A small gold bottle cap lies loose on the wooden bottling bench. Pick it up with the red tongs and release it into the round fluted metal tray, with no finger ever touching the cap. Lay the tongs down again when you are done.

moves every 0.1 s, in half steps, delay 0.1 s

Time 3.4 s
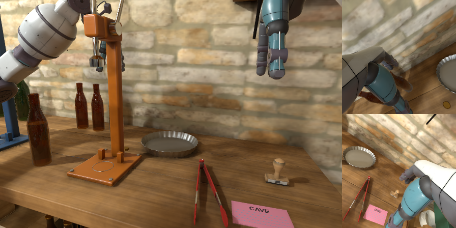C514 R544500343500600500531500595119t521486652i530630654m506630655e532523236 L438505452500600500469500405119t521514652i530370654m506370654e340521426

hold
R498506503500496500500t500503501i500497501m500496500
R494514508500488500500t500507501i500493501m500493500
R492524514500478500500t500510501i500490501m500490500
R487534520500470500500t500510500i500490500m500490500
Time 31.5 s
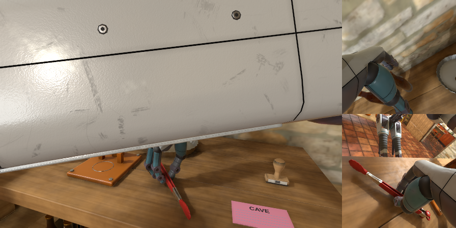C514 R497577377500600500409500459006t522547651i529574653m506573653e537495287 L439505452500600500469500405119t521514652i530370654m506370654e340521426

R498500499t501525490m500490495
hold
hold
Rt500513496i501490497m501495498
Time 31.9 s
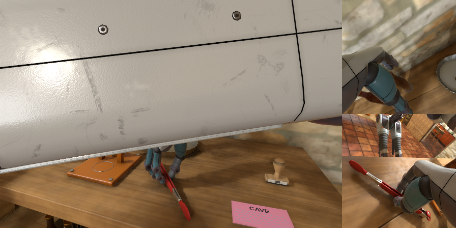C514 R497577377500600501409500459006t522547651i528574653m505573653e537495286 L439505452500600500469500405119t521514652i530370654m506370654e340521426

Rt500501500i500501500m501500500
Rt500500499m500501500
Rt500500499i499501500m500501500
Ri500500499
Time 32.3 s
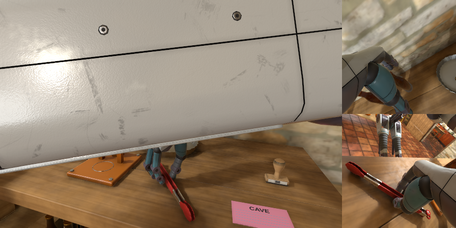C514 R497577377500600501409500459015t522541652i528577654m506576654e537495286 L439505452500600500469500405119t521514652i530370654m506370654e340521426

Rt500503499m500500499
Rt500500499i500503500m500503500
Rt500493500i500509501m500508500
Rt500488500i501514500m500512500
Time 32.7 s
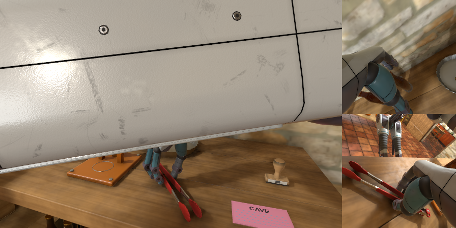C514 R497577377500600500409500459027t521535653i529583654m506582654e537495287 L439505452500600500469500405119t521514652i530370654m506370654e340521426

Rt500485500i502517500m500515500
Rt500483499i502516499m500515499
Rt500488500i500510500m500510500
Rt500491500i500507500m500507500
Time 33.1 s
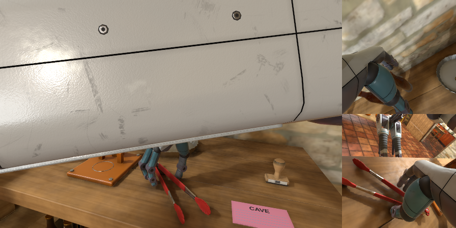C514 R497577377500600500409500459065t521516652i530603654m506600654e537495287 L439505452500600500469500405119t521514652i530370654m506370654e340521426

Rt500494501i499505501m500506501
hold
Ri500500501
Ri500498500
hold
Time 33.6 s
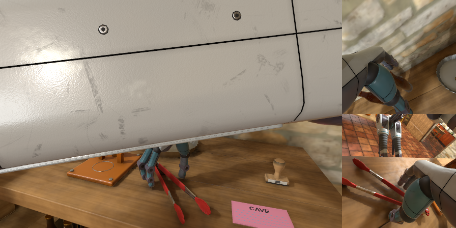C514 R497577377500600500409500459075t521510653i530606655m506606655e537495287 L439505452500600500469500405119t521514652i530370654m506370654e340521426

R500490500
R500474500
R499454502
R499436502
R500422500
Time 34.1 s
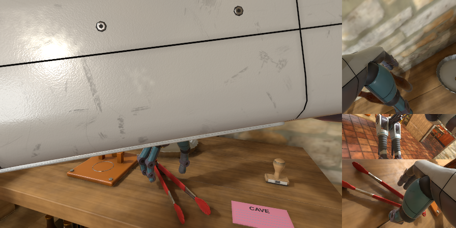C514 R497570377500600501409500459075t521510653i530606655m506606655e537493285 L439505452500600500469500405119t521514652i530370654m506370654e340521426

R500414500
R500416500e497484498
R500426503e497486500
R500442503
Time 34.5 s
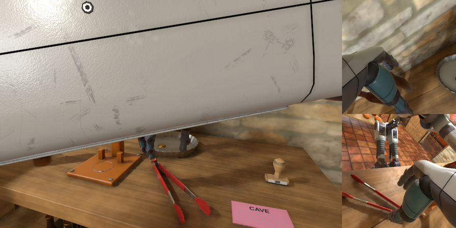C514 R497552377500600501409501459075t521510653i530606655m506606655e536489283 L438505452500600500469500405119t521514652i530370654m506370654e340521426

R500460500
R500476500
R500490500
hold
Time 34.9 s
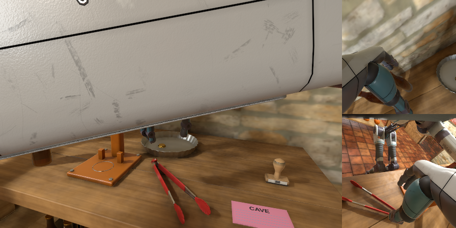C514 R497544377500600501409500459075t521510653i530606655m506606655e536487283 L439505452500600500469500405119t521514652i530370654m506370654e340521426

hold
hold
hold
hold
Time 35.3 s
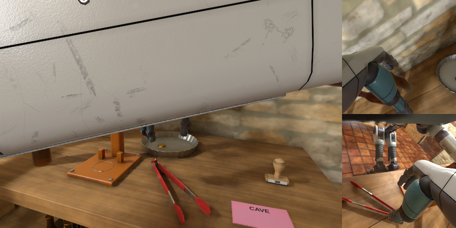C514 R497544377500600500409500459075t521510653i530606655m506606655e536488283 L439505452500600500469500405119t521514652i530370654m506370654e340521426

hold
hold
hold
hold
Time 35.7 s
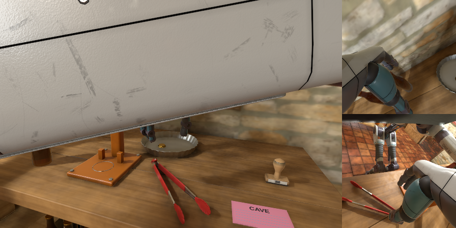C514 R497544377500600500409500459075t521510653i530606655m506606655e536488283 L439505452500600500469500405119t521514652i530370654m506370654e340521426

hold
hold
hold
hold
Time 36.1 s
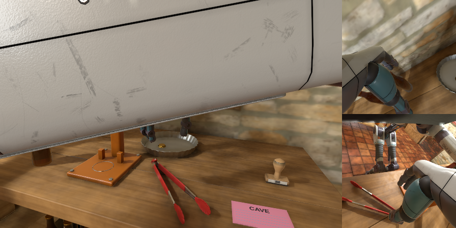C514 R497544377500600500409500459075t521510653i530606655m506606655e536488283 L439505452500600500469500405119t521514652i530370654m506370654e340521426

done
